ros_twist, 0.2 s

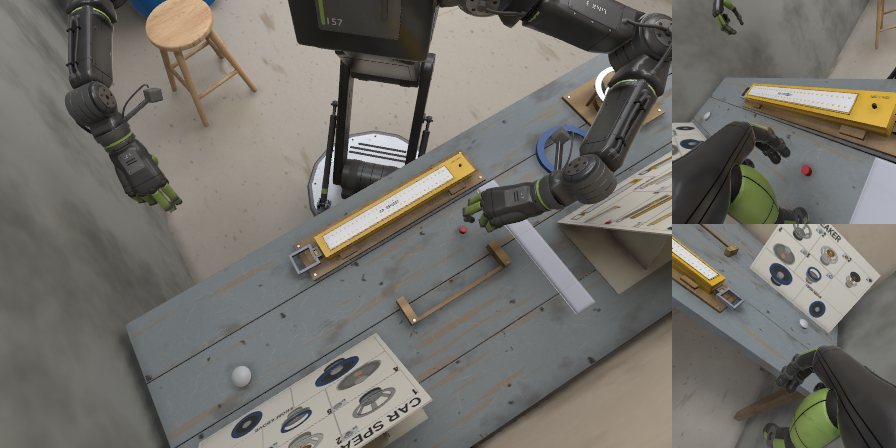R 460 -332 156, 0 0 -100, 71 70 0, 42, tips 15 18 124, 23 75 125, 6 75 125, -10 41 66, -21 39 60. L 339 334 91, 1 -3 -100, -21 98 -4, 59, tips 15 -10 124, 24 -83 125, 6 -84 125, -10 -40 66, -21 -39 60. Base. Camera 743 180 951, -34 -17 -93, -25 96 -8

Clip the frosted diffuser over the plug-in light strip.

right_twist: {linear: {x: 0.000, y: 0.002, z: 0.000}, angular: {x: 0.00, y: 0.00, z: 0.00}}
right_gripper: {position: 0.042}
right_thumb: {thumb_x: 0.000, thumb_y: 0.000, thumb_z: 0.000}
right_index: {index_x: 0.000, index_y: 0.000, index_z: 0.000}
right_middle: {middle_x: 0.000, middle_y: 0.000, middle_z: 0.000}
right_ring: {ring_x: 0.000, ring_y: 0.000, ring_z: 0.000}
right_little: {little_x: 0.000, little_y: 0.000, little_z: 0.000}
left_twist: {linear: {x: 0.003, y: 0.138, z: -0.034}, angular: {x: 0.02, y: 0.00, z: 0.69}}
left_gripper: {position: 0.059}
left_thumb: {thumb_x: 0.000, thumb_y: 0.000, thumb_z: 0.000}
left_index: {index_x: 0.000, index_y: 0.000, index_z: 0.000}
left_middle: {middle_x: 0.000, middle_y: 0.000, middle_z: 0.000}
left_ring: {ring_x: 0.000, ring_y: 0.000, ring_z: 0.000}
left_little: {little_x: 0.000, little_y: 0.000, little_z: 0.000}
cmd_vel: {linear: {x: 0.000, y: 0.000}, angular: {z: 0.00}}
